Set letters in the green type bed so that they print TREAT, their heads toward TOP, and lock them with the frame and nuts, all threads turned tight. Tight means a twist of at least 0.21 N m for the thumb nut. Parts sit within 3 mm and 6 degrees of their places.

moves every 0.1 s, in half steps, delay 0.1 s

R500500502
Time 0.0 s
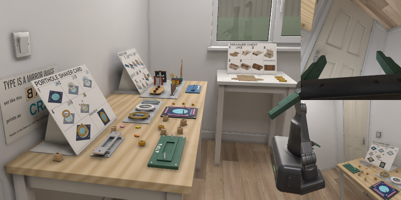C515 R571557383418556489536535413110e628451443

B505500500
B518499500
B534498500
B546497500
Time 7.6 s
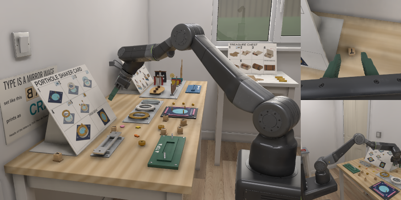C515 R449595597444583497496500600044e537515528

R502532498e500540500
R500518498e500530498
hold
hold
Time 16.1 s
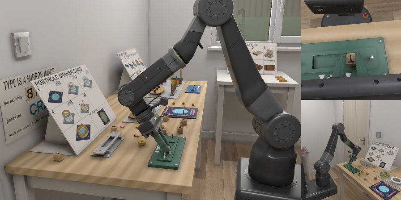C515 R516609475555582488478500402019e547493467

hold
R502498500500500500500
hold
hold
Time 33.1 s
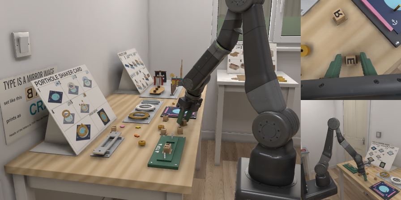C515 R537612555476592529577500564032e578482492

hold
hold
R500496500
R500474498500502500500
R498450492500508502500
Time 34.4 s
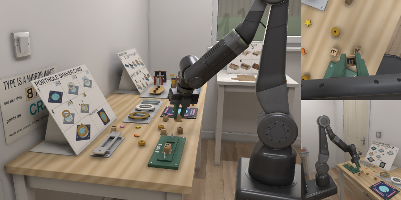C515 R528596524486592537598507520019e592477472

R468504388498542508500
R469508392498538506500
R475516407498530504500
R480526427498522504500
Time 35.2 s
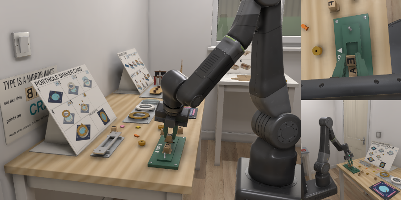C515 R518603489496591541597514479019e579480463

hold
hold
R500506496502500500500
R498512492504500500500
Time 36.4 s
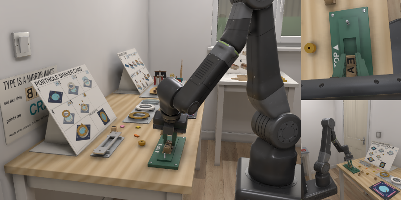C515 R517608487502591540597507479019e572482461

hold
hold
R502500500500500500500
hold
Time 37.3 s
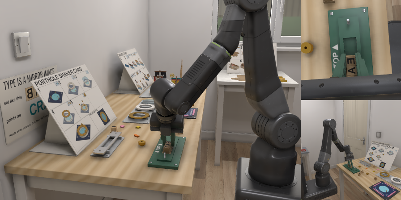C515 R517609487508592539598500478019e569483461

hold
R500496502500498500500
R501478510500496500500
R503460524502490500500
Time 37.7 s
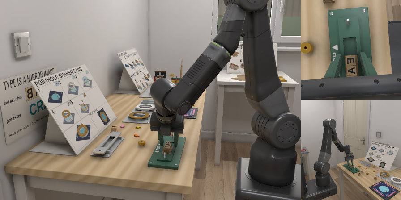C515 R517608487508592539598500479040e569483461

R503460560504476500500
R503470596506460498500
R502484614506450500500
R502492620508444502500
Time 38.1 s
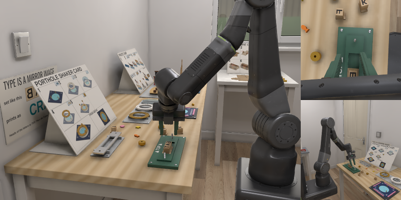C515 R517601499502591542600500497040e577480466

R502496622510440503500
R502498618510440503500
R502500612508442502500
R503498604508444504500
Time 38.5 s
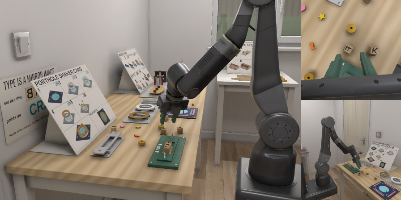C515 R518600525482588543592500539040e582479474

R502498586506454504500
R501498564506466504500
R499496554504472504500
R501496552504476502500
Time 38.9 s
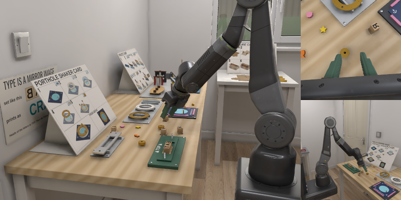C515 R518600544465586537573501568040e581480482

R501498552504476500500
R501502554504474500500
R501506554502472502500
R499508556502472504500
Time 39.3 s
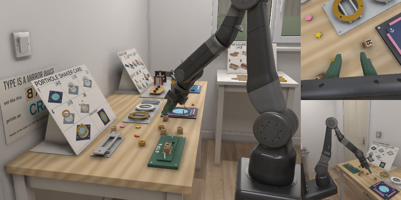C515 R518600556457585532559500581040e580481487

R497514556502474504500
R495530554502476502500
R492542544502480502500
R491542524
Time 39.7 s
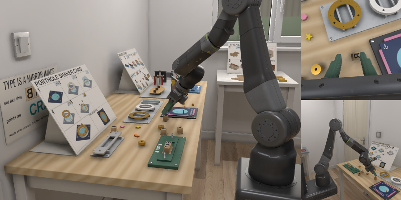C515 R518604568450583523543501590040e576485500

R494530506
R498512498
hold
hold
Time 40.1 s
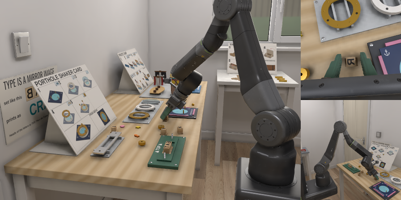C515 R516611571448583521539501592040e572489507

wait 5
R500498498500500500471
R502498498500502500500
hold
hold
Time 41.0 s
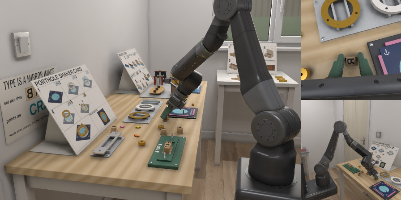C515 R516611571448583522539500592020e572489506

hold
R500498498
hold
R500494498
R500474498500504500500
R500450492500510500500
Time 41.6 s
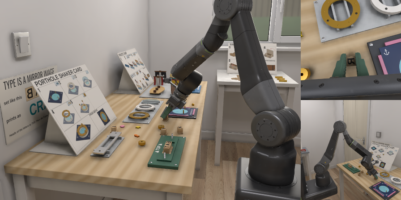C515 R516610571449583522540501592019e573488506

R499442472498522498500
R496446452494534496500
R493456442492538496500
R491474437492540496500
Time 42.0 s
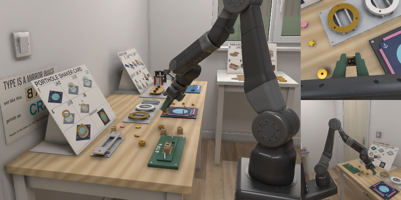C515 R516598564455585528556502583019e577483494

R489490433490540496500
R490496429490542497500
R494498428492544500500
R496500424494544502500
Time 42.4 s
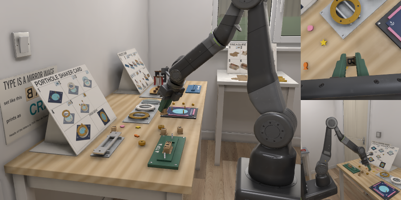C515 R513596549468588535579505561019e579481484

R498498418496544504500
R502498412500546506500
R509500406502548508500
R515500395506552508500
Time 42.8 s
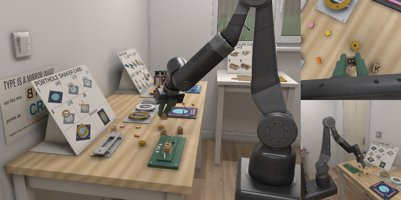C515 R513596531478588543595508532019e581479476

R522500389510554506500
R524502387510552506500
R521506393508548504500
R515516409506538502500
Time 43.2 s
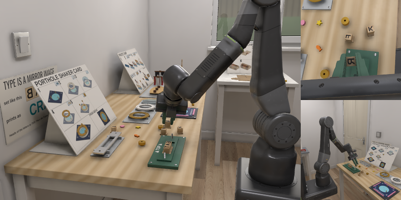C515 R518596507492583555599513495019e582479468

R508526428502528502500
R504534458
R503534482
R502522494498502500500
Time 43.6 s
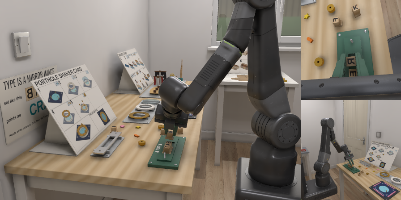C515 R519602494501582558597514479019e575481461

hold
hold
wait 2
R500500502
R500500504
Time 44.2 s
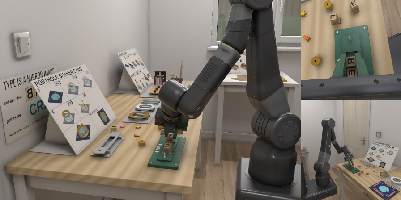C515 R519604493501582557597514478019e572482461

hold
hold
R502500500
R500506496502500500500
R498512492504500500500
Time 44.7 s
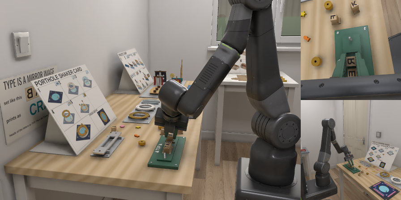C515 R519604494501582557597514478019e572482461

R500512492
R500510496
R504506498
R506504498500500498500
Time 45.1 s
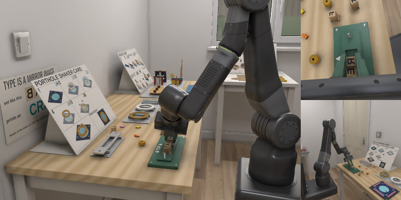C515 R519606492501581559597514479019e569483459

R504502500499500490500
R500506502495500482500
R500508502495500480500
R500506500497500484500
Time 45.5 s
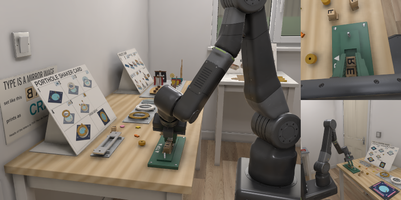C515 R519607492508582557597506479019e566484459

R500502500
hold
hold
R502500500500500500521
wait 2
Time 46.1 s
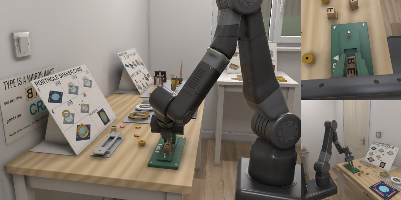C515 R519608492512582556598500479019e563485459

hold
hold
hold
R498488504
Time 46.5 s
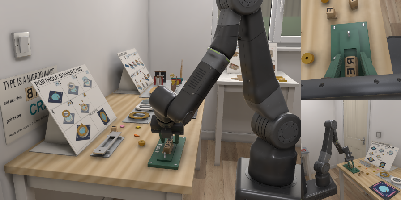C515 R519608492512582556598500479040e563485459

R492468508
R471458523500498500500
R440464543500496500500
R417478558500494500500
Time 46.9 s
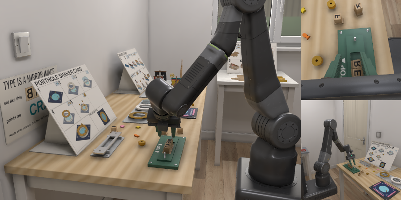C515 R514602496512582556598500480040e566484460

R407490563500494500500
R403496565502492500500
R400500567502492500500
R402500567500492500500
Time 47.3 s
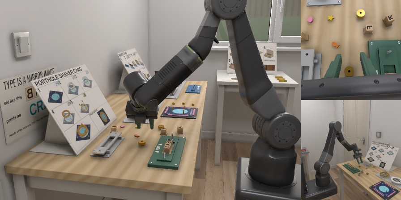C515 R493599510509582557599500484040e555488466

R402500567500492502500
R407504565502492502500
R411510564502492500500
R425522558
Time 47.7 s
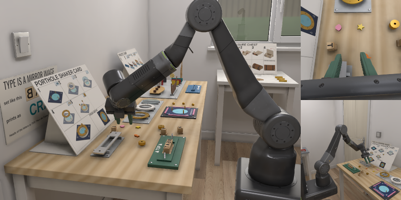C515 R472600524507582557599499489040e541497472

R446534547500496502500
R466540532
R487540519
R497530510
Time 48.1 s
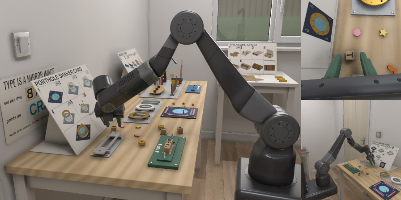C515 R462608533505582557600499492040e530506478

hold
hold
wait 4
R502498498
hold
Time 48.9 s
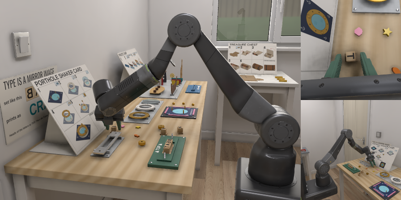C515 R461611534505582557600500492040e528508479

hold
hold
R502498500500498500471
R502498502
hold
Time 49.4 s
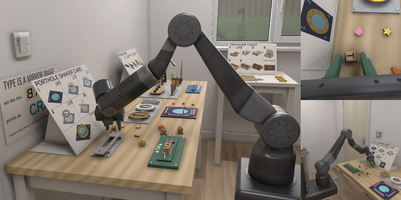C515 R462611534504582557600500493040e529508479

hold
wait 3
R502496500
R502478500500494500500
R502458498500484500500
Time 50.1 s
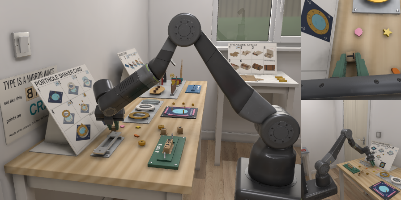C515 R462610534504582557600500493019e529507479

R508450494500468500500
R515452489502452498500
R525460483502442498500
R533470480500438498500
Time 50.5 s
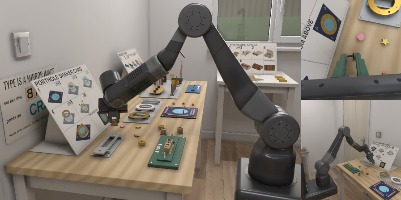C515 R463601533492581557599499516019e538499478

R537480476500438496500
R537488474500438496500
R537492474500438498500
R537494476502438498500
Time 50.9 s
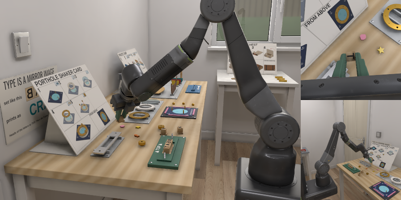C515 R470596528468582548580496559019e554489477

R537498474502440498500
R535498474502444500500
R531498478500452500500
R527500483502458498500
